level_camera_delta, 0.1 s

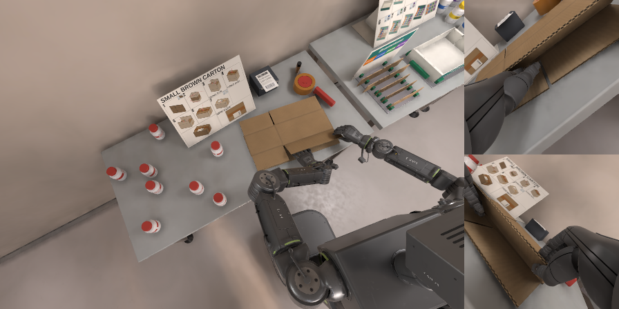R 429 1016 430, -44 81 38, -61 -58 53, 0, tips 14 35 102, 17 49 105, 3 47 105, -10 44 102, -23 46 92. L 284 1069 314, 8 99 6, 41 2 -91, 25, tips 46 -87 63, 22 -121 81, 4 -128 87, -14 -122 82, -34 -104 70. Base. Camera 1061, -7 95 32, 100 8 0

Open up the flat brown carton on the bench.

R500500500500500499500t502527485i500479490m500487493r500499500l500499500 L501503499498500499485t500500500i500500500m500509509r500500500l500500501 B500500500
